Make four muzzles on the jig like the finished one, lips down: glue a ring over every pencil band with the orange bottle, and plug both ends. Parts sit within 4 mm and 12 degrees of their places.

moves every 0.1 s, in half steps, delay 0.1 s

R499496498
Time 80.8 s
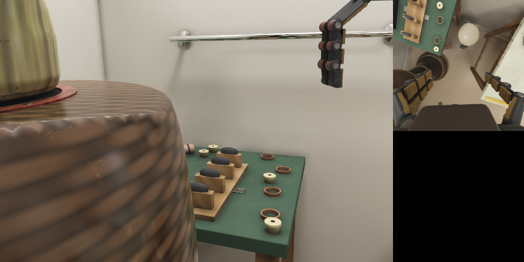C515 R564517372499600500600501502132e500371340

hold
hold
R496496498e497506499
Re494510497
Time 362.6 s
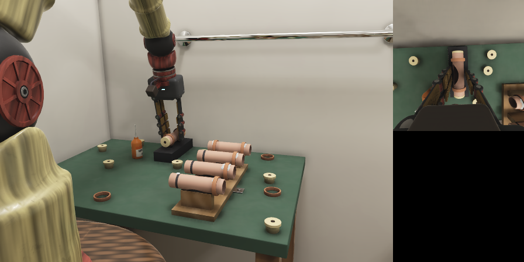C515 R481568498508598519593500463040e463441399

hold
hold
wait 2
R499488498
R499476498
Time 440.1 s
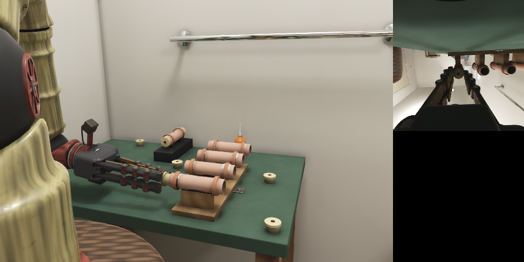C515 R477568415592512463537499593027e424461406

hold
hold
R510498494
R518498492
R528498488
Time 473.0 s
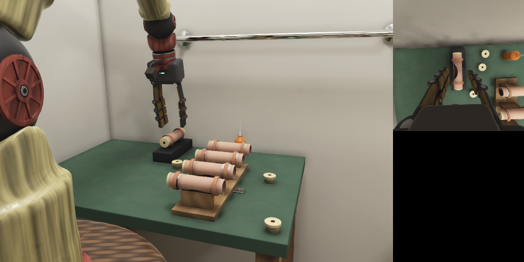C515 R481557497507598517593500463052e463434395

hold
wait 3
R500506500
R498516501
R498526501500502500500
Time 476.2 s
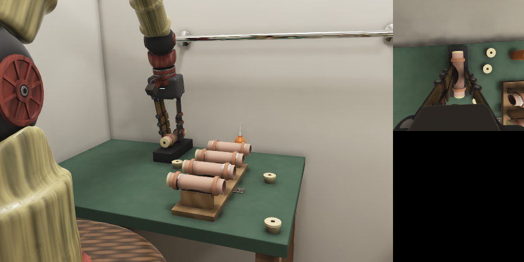C515 R481567497507598517592500462032e463439399

R491468473
R482460450
R479458420
R478464395
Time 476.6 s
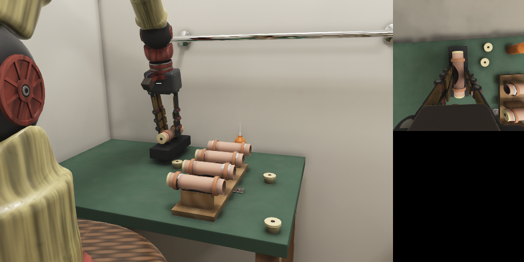C515 R478562490507598518592500462032e462434394

R484476377500498500500
R490488369
R495496364
R497498365
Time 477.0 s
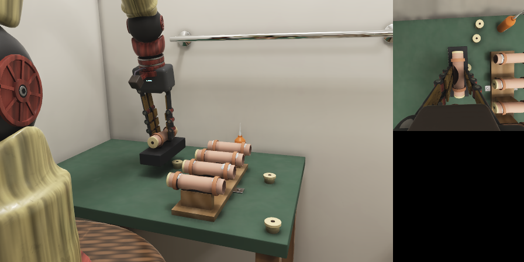C515 R475558469508598519593500463032e459421377

R498502374
R498508385
R499520415
R499530443
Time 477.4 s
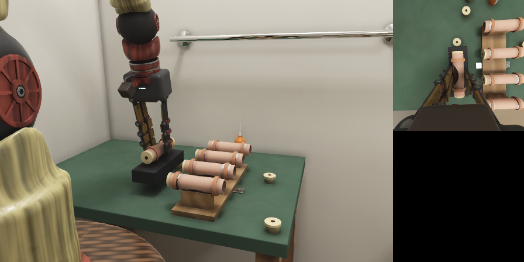C515 R475559443507598519593500463032e458413361

R500534472
R501528490498498501500
R501516497
R501506497
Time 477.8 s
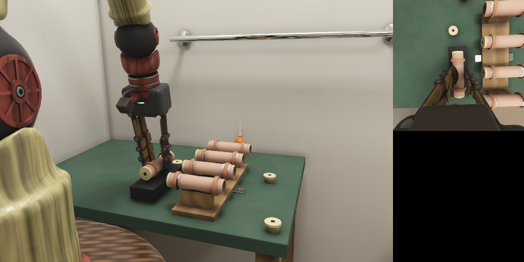C515 R475567436507598517593500463032e459414361

hold
R501498497
hold
R500500500500500500519
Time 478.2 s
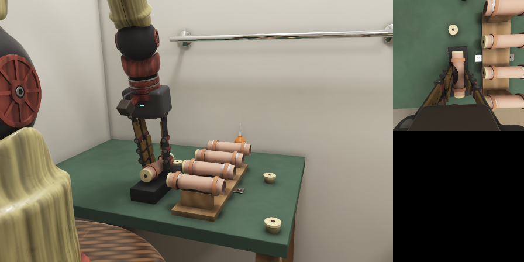C515 R475567435507598517593500463032e459415362

hold
hold
hold
R501496497
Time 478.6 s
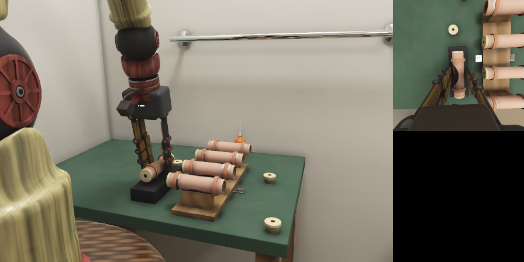C515 R475568436507598517593500463043e459415363

hold
hold
hold
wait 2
R501488497502500499492
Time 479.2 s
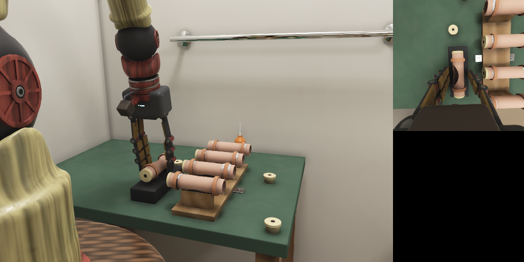C515 R475567436507598517593500463052e459415362

R502476499
R506460510500498500500
R514450524500494500500
R531448554500486500500
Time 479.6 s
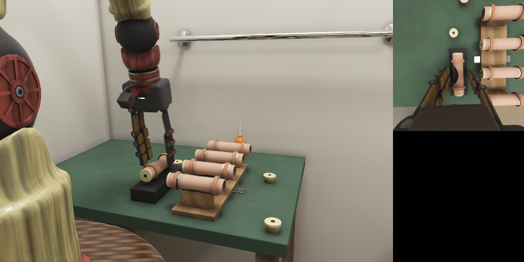C515 R475564436507598518593500464049e458413360

R546454579500478500500
R559468605500472500500
R567482618502468499500
R571498625503466501500
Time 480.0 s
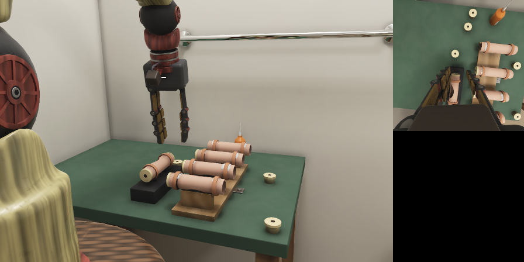C515 R485554455504598519598500480044e462414365

R569512622503466501500
R564532613503468498500
R556546599503470498500
R542554575503476498500
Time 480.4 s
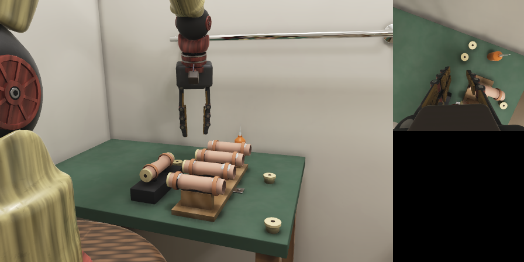C515 R499559480499598519600500504044e472427383

R528550551504484500500
R513536522503492498500
R504520507
R499506498
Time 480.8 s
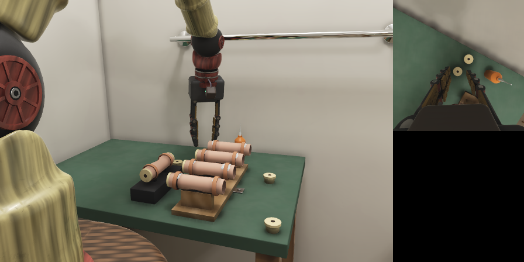C515 R504569489497598520599500514044e478439394

hold
hold
hold
hold
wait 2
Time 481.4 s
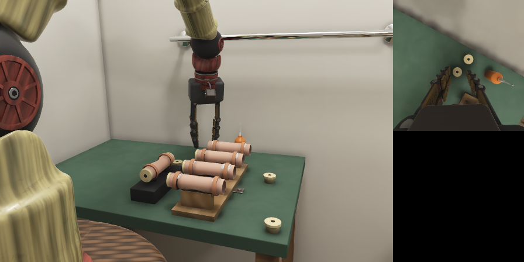C515 R504569489497598521599500514044e478439394

hold
R495504499
R493510500501498502500
R493518500
R496520500
R496518498
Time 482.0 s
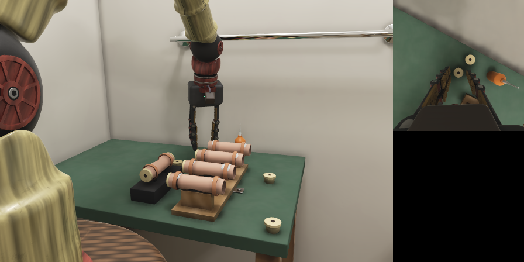C515 R504572490496598521599501515044e478441395

R499512498500500500476
hold
R499500498
hold
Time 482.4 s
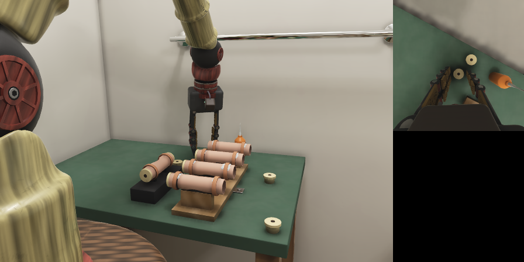C515 R503575490496598520599501515044e479443397

hold
hold
hold
hold
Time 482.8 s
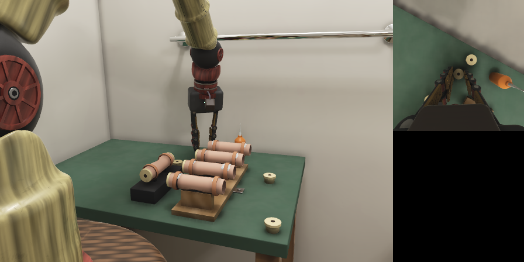C515 R503576490496598521599501515029e479443397

hold
hold
hold
hold
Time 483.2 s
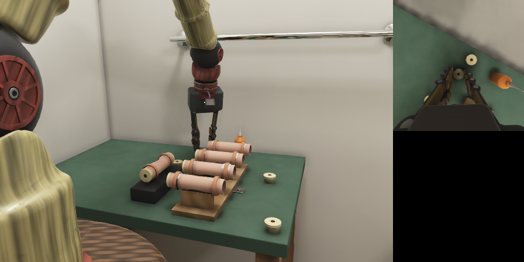C515 R503576490496598521599501515028e479443397

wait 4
R498494497
R497488495
R494480490
R488466472499498498500
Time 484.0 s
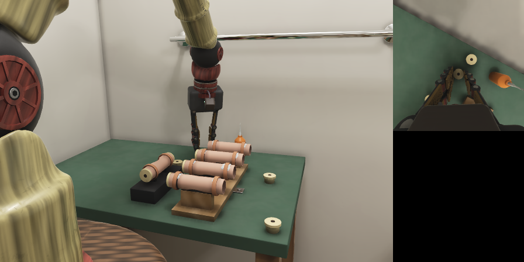C515 R503575489496598521599501515028e479442396

R481452456496494498500
R477432449486484496500
R475420450476472495500
R479408468464456491500
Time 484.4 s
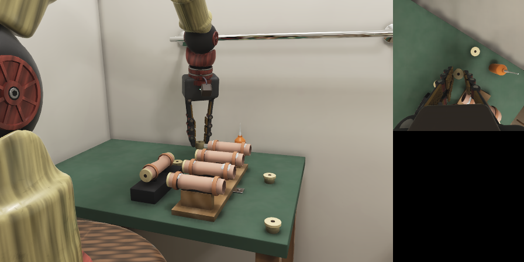C515 R500564481497599515597500522028e476434390

R483404482456446484500
R486410492451444475500
R483432491452446470500
R482464492454454465500
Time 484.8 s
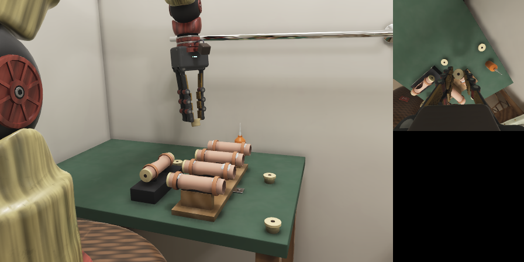C515 R497546477509599487583500556028e470432392

R482494492453462460500
R483524494456468456500
R485540497458472453500
R488548495462474451500
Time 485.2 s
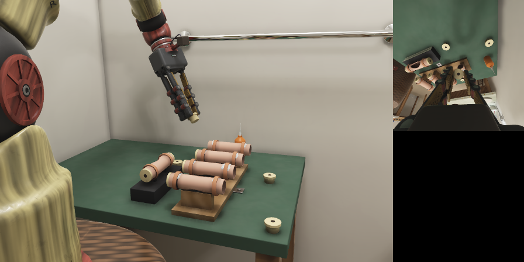C515 R493547476541584464565501576028e459442404

R487550494463474450500
R489550493465474449500
R490550492469474447500
R495548491472474449500
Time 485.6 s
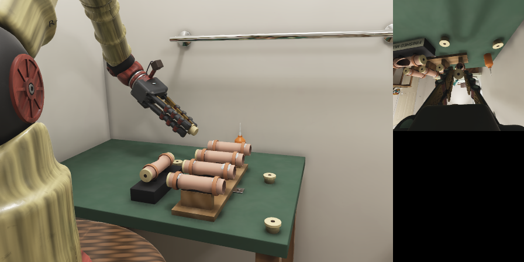C515 R491557476572554456551501586028e447460415

R502546487477478453500
R514538485484484465500
R523530484491488477500
R525516488496494489500
